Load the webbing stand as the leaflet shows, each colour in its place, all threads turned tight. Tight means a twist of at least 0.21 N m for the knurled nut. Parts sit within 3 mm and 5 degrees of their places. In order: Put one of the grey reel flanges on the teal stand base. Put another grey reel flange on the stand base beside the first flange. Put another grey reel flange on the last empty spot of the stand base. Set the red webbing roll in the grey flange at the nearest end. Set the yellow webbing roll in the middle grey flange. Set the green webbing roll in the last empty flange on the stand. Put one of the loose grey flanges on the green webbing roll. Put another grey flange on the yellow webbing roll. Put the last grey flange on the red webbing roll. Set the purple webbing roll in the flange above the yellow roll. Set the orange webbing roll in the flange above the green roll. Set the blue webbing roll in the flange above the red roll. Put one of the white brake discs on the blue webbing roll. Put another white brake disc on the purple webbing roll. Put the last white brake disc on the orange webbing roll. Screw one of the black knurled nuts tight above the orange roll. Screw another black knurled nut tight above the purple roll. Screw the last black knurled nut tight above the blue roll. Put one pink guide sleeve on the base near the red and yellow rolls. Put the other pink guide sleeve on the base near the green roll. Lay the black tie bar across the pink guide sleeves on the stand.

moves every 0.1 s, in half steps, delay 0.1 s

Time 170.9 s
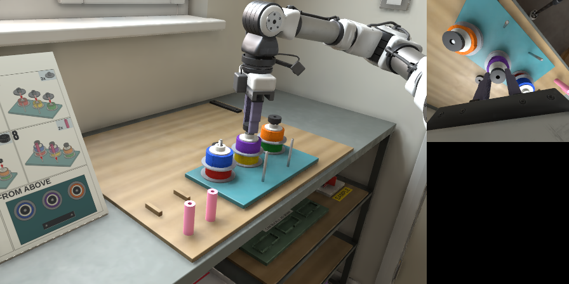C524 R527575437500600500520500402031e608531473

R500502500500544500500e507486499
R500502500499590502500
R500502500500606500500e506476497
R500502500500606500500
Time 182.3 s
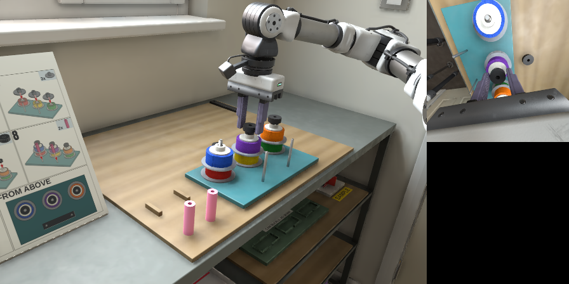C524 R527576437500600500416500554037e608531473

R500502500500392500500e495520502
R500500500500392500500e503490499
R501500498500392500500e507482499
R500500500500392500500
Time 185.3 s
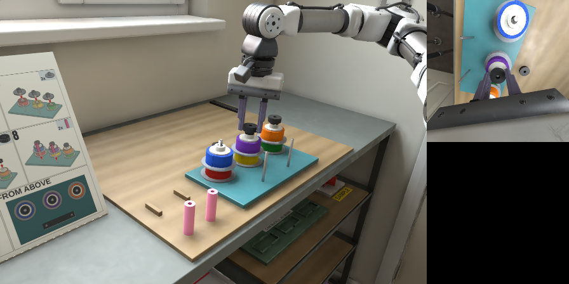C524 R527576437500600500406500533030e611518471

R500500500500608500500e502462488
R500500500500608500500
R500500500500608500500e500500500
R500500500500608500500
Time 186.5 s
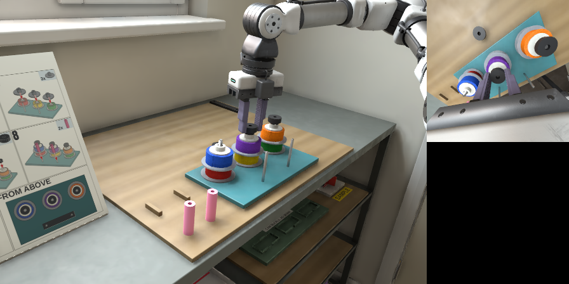C524 R527576437500600500594500535030e611511469

R500500500500608500500e500500500
R500500500500608500500
R500500500500602500510
R500500500500570500507
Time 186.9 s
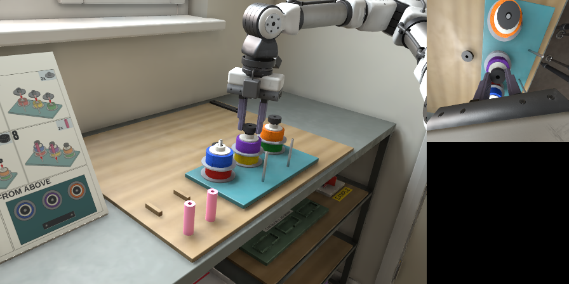C524 R527576437500600500590500456030e611511469

R500500500500528500500
R500500500500468500500
R500500500500418500500
R500500500500396500500
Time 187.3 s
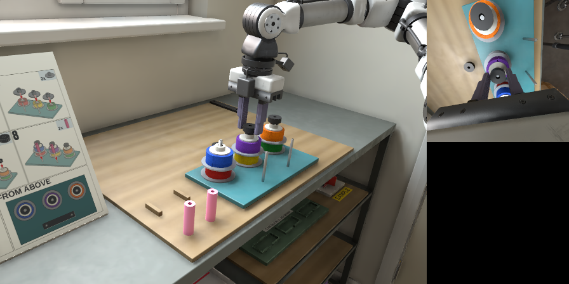C524 R527576437500600500579500438037e611509468

R500500500500392500500e497534510
R500500500500392500500
R500500500500392500500e496528507
R500500500500392500500
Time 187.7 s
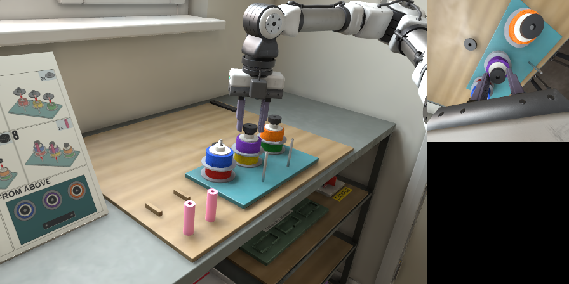C524 R527576437499600500599500513037e611518471

R500500500500392500500
R500500500500392500500e491528504
R499500502500394500500
R500500500500394500500
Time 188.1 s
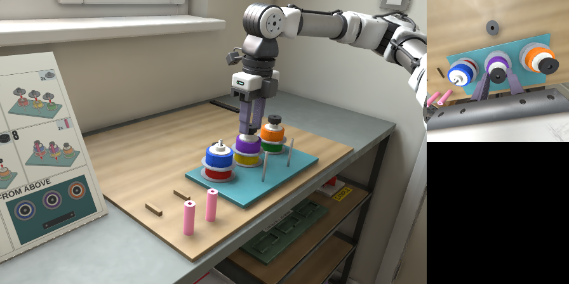C524 R527576437499600500558501581037e610525472

R500502500500392500500e492524503
R500500500502392501500
R500500500502392501500e495520502
R500500500501392498500
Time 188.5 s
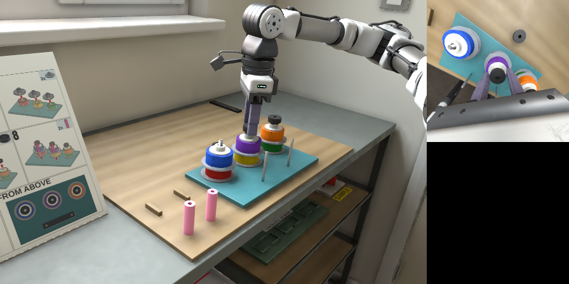C524 R527576437499600500481500598037e609531473

R500500500500392500500e501488498
R500500500500392500500e505480498
R501500498500392500500
R500500500500392500500e495520502
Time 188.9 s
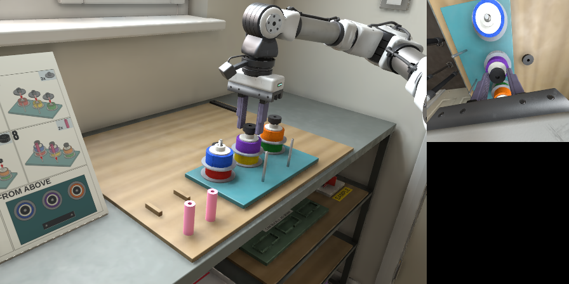C524 R527576437500600500415500553037e609530473

R500500500500392500500e503488499
R500500500500392500500e501484498
R500500500500392500500e502502501
R500500500500392500500
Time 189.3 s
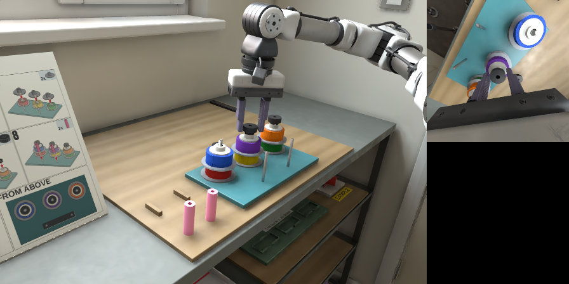C524 R527576437500600500403500475037e608531473

R500500500500392500500e504492500
R500500500500394500500e505480498
R500500500500394500500
R500500500500392500500e496522503
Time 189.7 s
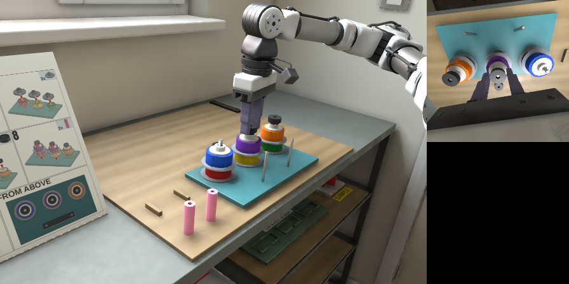C524 R527576437500600500452500412037e608530473

R500500500500398500485
R500500500500430500500
R500500500500464500500e502502501
R500500500500486500500
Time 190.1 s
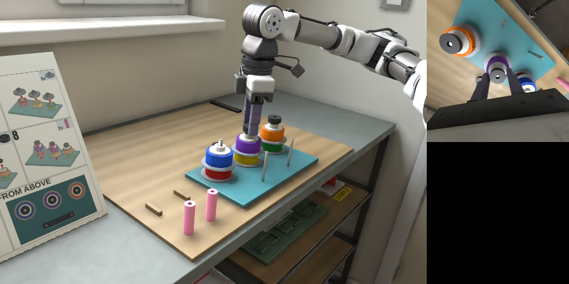C524 R527576437500600500515500401037e607535473

R500500500
hold
hold
R500500500500500500490
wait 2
R500500500500546500500
R500500500500592500500e507482499
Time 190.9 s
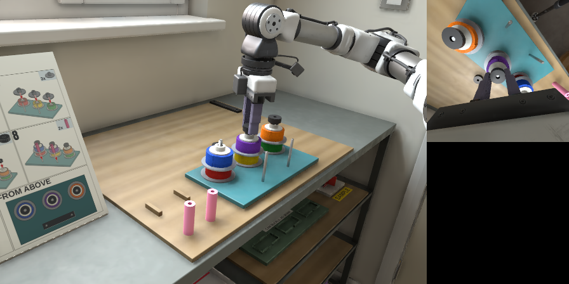C524 R527576437500600500525500403029e607534473

R500500500500606500500
R500500500500606500500e504478497
R500500500500608500500
R500500500500608500500e506472497
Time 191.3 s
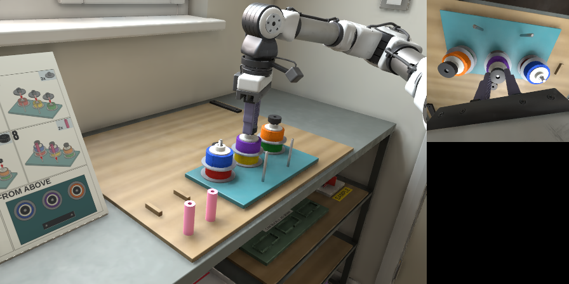C524 R527576437500600500454500411029e608530473

R500500500500608500500
R500500500500608500500e503472495
R500500500500608500500
R500500500500608500500e504468493
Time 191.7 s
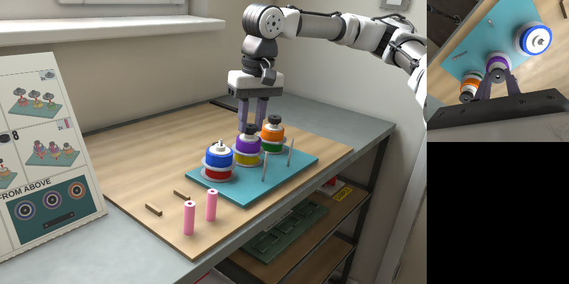C524 R527576437500600500404500473029e610525472

R500500500500608500500
R500500500500608500500e505464491
R500500500500608500500
R500500500500608500500e503466490
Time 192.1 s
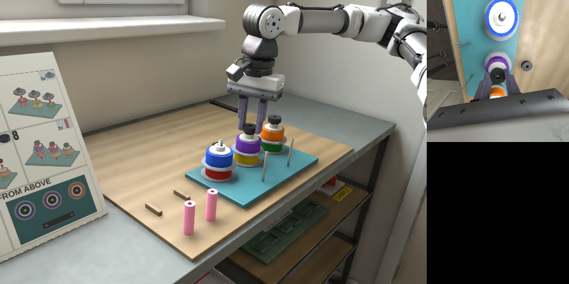C524 R527576437500600500414500552029e611518471

R500500500500608500500
R500500500500608500500
R500500500500608500500e498498499
R500500500500608500500
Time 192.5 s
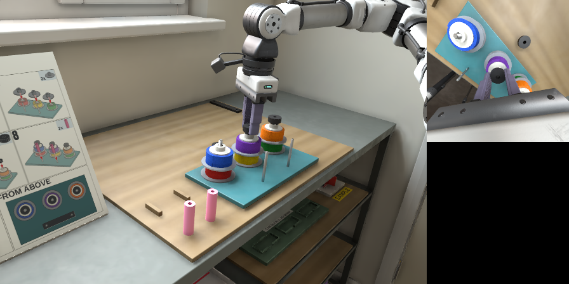C524 R527576437500600500479500598029e611511469

R500500500500608500500e498498499
R500500500500608500500e498500499
R500500500500608500500
R500500500500608500500e499504502
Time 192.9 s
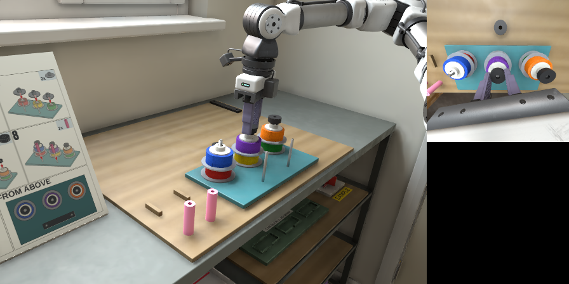C524 R527576437500600500557500582029e611511469

R500500500500608500500
R500500500500608500500e499506502
R500500500500608500500e499508502
R500500500500608500500
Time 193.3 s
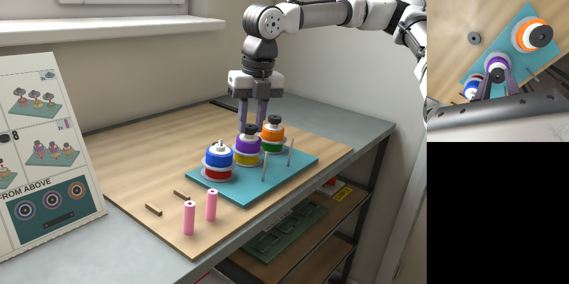C524 R527576437500600500599500515029e611511469

R500500500500608500500
R500500500500602500510e502464488
R500500500500570500508
R500500500500528500500
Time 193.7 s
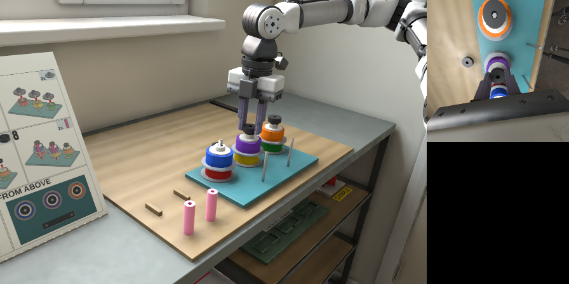C524 R527576437500600500580500440029e611507467

R500500500500468500500
R500500500500418500500e501528512
R500500500500398500500
R500500500500394500500e496536512
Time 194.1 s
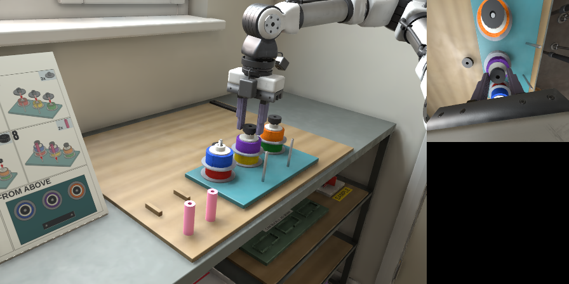C524 R527576437500600500589500454037e611509468

R500500500500392500500
R499500502500392500500e497534510
R500502500500394500500
R500500500500394500500e496530507
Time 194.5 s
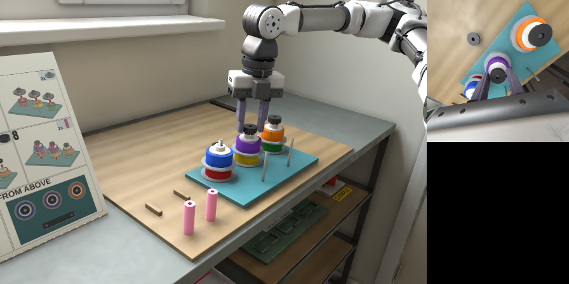C524 R527576437500600500595500532037e611517471

R500500500500394500500
R500500500500394500500e497524505
R500500500500392500500
R500500500500392500500
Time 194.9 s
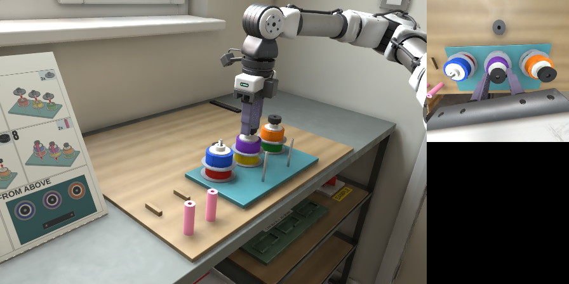C524 R527576437500600500543500590037e610523472

R500502500500394500500e494526503
R500500500500394500500
R500498500502394501500e496520503
R500500500502392501500
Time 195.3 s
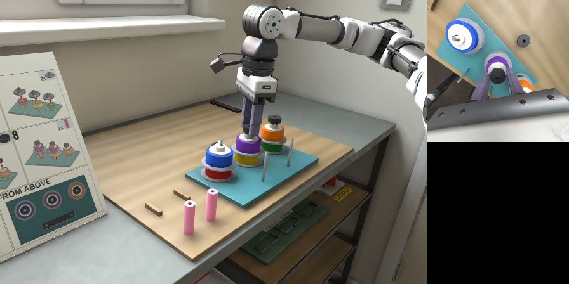C524 R527576437500600500464500593037e609530473

R500502500500392500500e495520502
R500502500500394500500e501490498
R500500500500394500500e499482497
R500498500500394500500
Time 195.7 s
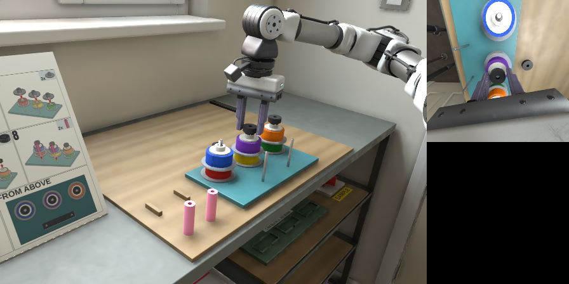C524 R527577437500600500408500538037e609532473

R500500500500392500500e493518501
R500500500500392500500e501486498
R500500500500394500500e505478498
R500500500500394500500
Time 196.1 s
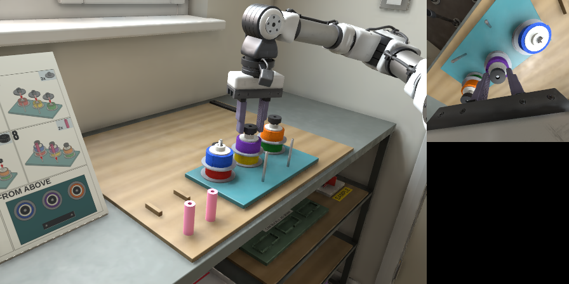C524 R527576437500600500409500459037e608532473

R500500500500394500500e496522503
R500500500500400500485e502502501
R500500500500430500500
R500500500500464500500
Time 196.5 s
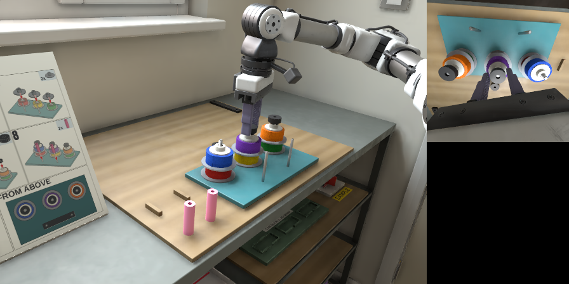C524 R527576437500600500464500407037e608532473

R500500500500486500500
R500500500e504492500
Re504490500
hold
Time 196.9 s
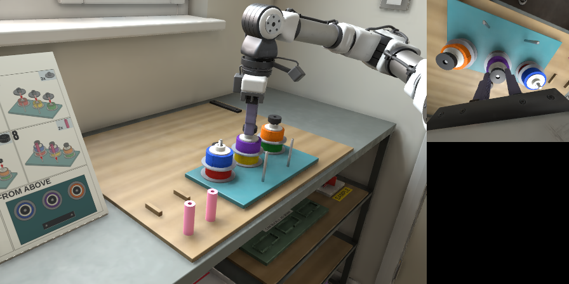C524 R527576437500600500480500402031e608532473

hold
hold
R500500500500546500500
R500500500500590500500
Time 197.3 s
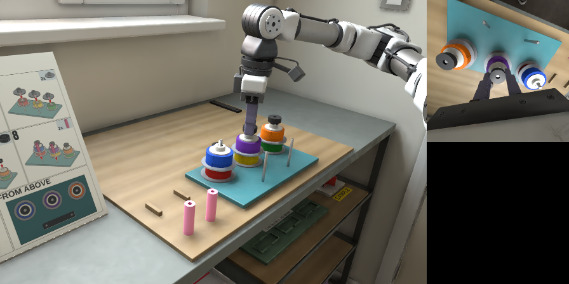C524 R527576437500600500480500402031e608532473

R500500500500606500500e508474497
R500500500500606500500
R500500500500606500500e505472496
R500500500500606500500
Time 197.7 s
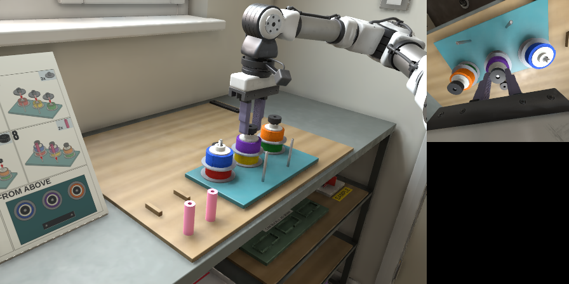C524 R527576437500600500420500441031e609528473

R500500500500608500500e503474495
R500500500500608500500
R500500500500608500500e502468492
R500500500500608500500
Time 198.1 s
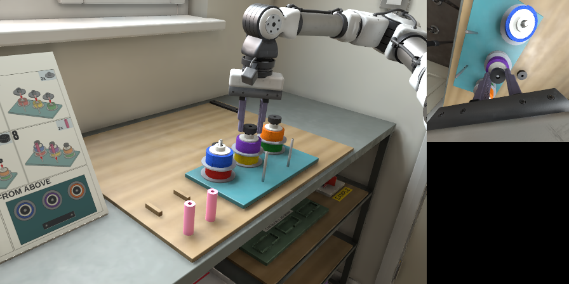C524 R527576437500600500401500517031e610522472

R500500500500608500500e503464490
R500500500500606500500
R500500500500606500500e499464488
R500500500500608500500
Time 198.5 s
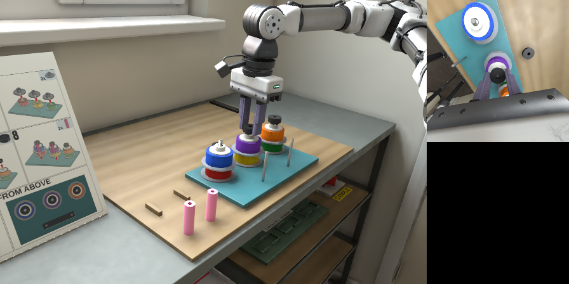C524 R527576437499600500444500583031e611515470

R500500500500608500500e498498499
R500500500500608500500
R500500500500608500500e497502501
R500500500500608500500e499504502
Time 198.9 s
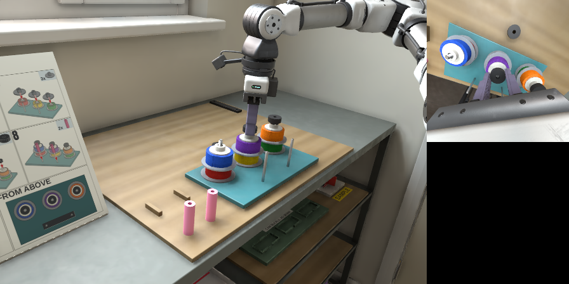C524 R527576437500600500521500598031e611511469

R500500500500608500500
R500500500500610500500e500502500
R500500500500610500500
R499500502500602500500
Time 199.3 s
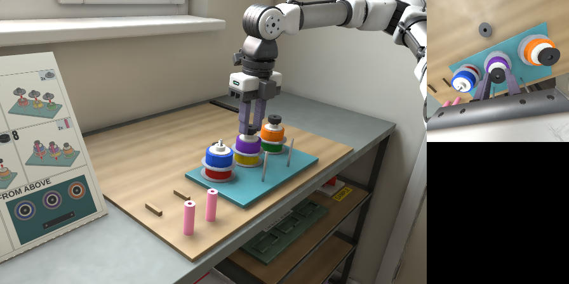C524 R527576437500600500585500552031e611512469

R499500502500564500500
hold
R500500500500504500500
hold
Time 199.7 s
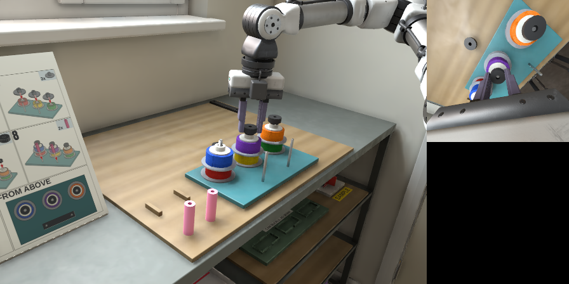C524 R527576437500600500600500507029e611509468

hold
R500500500500526500490e500526509
R500500500500546500500
R500500500500536500500
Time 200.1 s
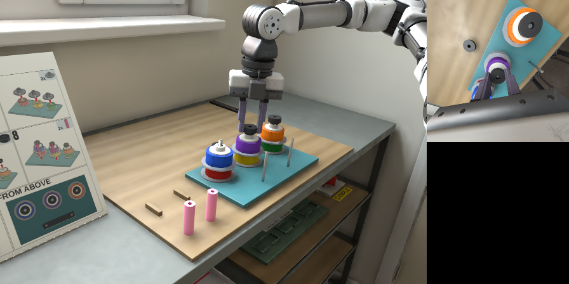C524 R527576437500600500600500494029e611511469

hold
hold
hold
hold
R500500500500528500500
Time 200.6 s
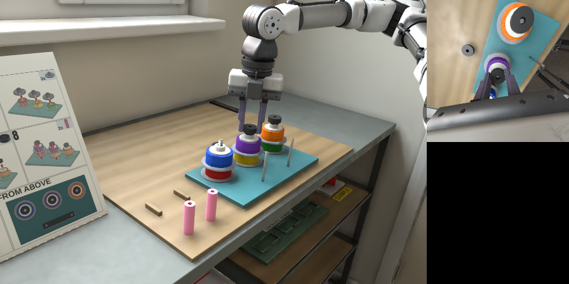C524 R527576437500600500599500484029e611512469

R500500500500548500500
R500500500500536500500
R500500500500516500500
hold
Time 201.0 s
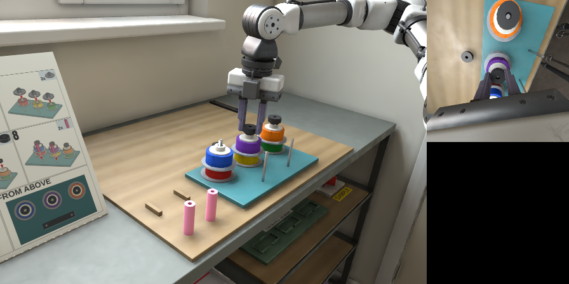C524 R527576437500600500593500463029e611510468

hold
R500500500500502500519
hold
hold
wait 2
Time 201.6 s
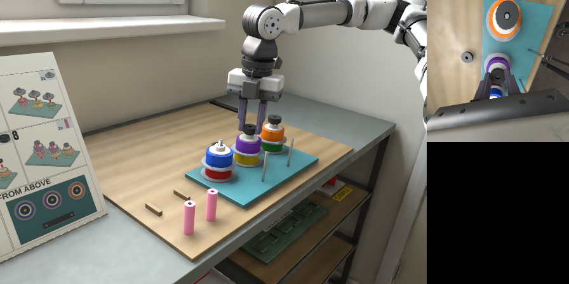C524 R527576437500600500593500463033e611510468

hold
hold
hold
R500480500500494500500
R496462503500482500500
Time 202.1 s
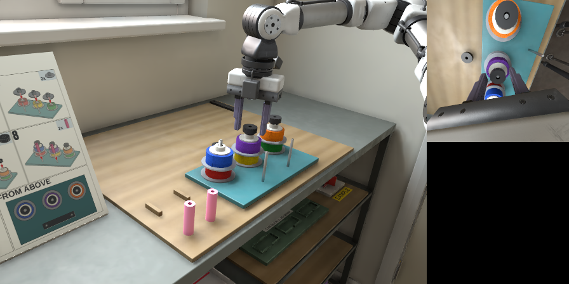C524 R527576437500600500593500463048e611510468

R486464513500450500500
R476480524500416500500e485524510
R472500528500402500500e477536513
R471514530500398500500e475544514
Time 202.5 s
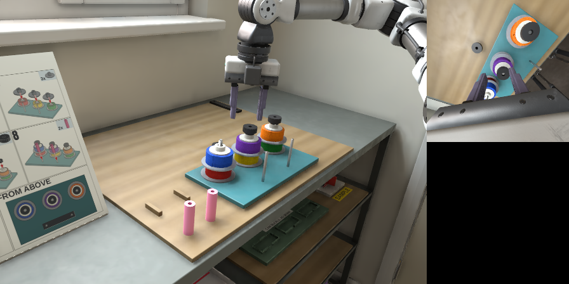C524 R523570441500600500600500507048e610512469

R471526530500398500500e477546513
R472532528500398500500e478544511
R473538529502398501500e477544509
R472544528502398501500e480544508
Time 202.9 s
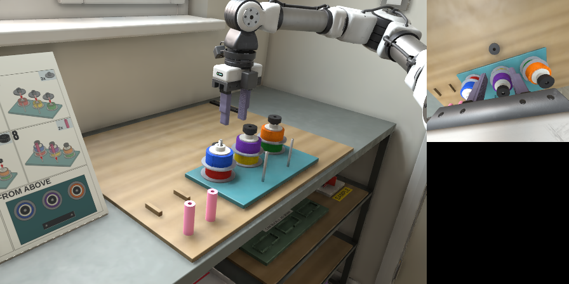C524 R517576447500600500567500575048e604522472

R472550528500398500500e481542506
R475554525500404500500e482540504
R484550518502428501500
R491540509502458501500
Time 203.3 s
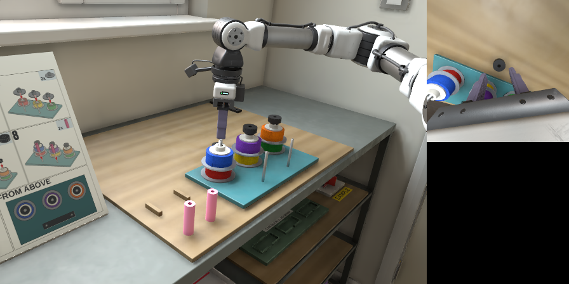C524 R512587453500600500501500600048e600531473

R496524503500480500500
R500508500500494500500
R500500500
hold
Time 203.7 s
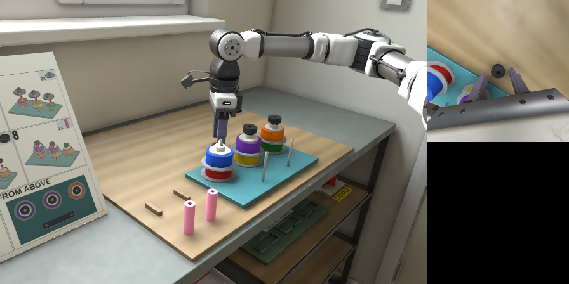C524 R511591454500600500487500599048e599535473

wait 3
R500506500
R500514500
R500522500
R500524500500502500473
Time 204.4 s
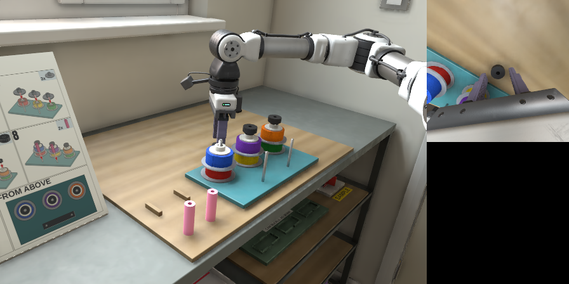C524 R511593454500600500487500599048e599536473

R500518500
R500510500
hold
hold
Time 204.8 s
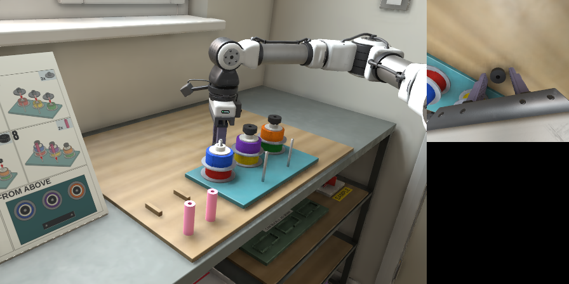C524 R511596454500600500488500599048e599538473

hold
hold
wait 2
R499480493500476500500e500486500
R499462484500448500500e498474499
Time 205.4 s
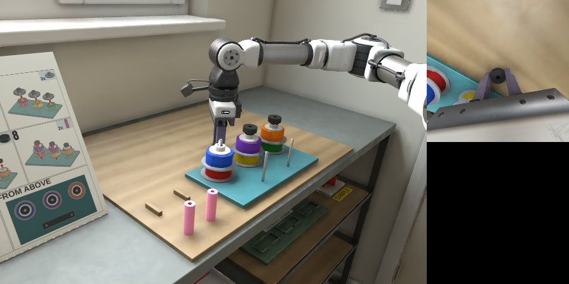C524 R511597454500600500488500599031e599538474

R499456472500420500500e494478499
R499458463500400500500e489488499
R500460462500392500500e489488499
R500466462500388500500e483494498
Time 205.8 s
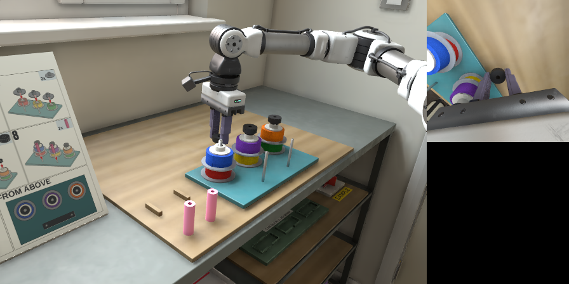C524 R511588448500600500437500578031e597533473

R499468459500388500500e483494498
R499468459500388500500e483492498
R500468462500388500500e481496497
R498470461500388500500e477498497
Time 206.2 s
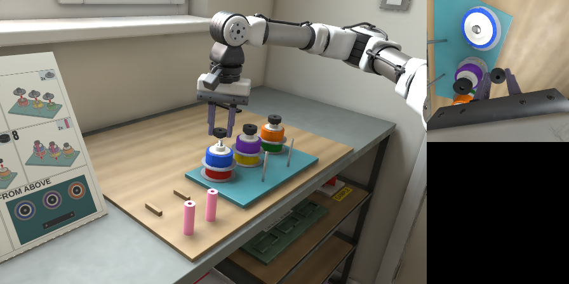C524 R511580440499600500400499504031e594532473

R498472461500388500500e477498497
R498472461500388500500e478482495
R498476461500388500500e483468493
R500478462500390500500e479482493
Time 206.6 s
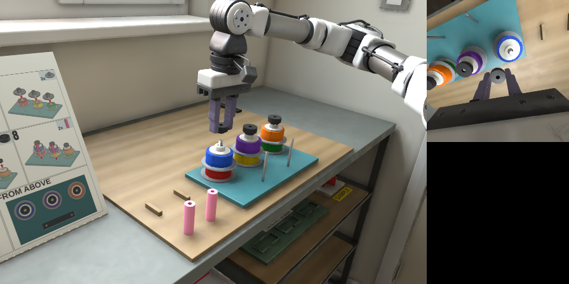C524 R510574431500600500431500428031e589530472

R499480459500390500500e473502495
R498484461500392500500e471512496
R499500468500406500500e475516496
R500512478500428500500
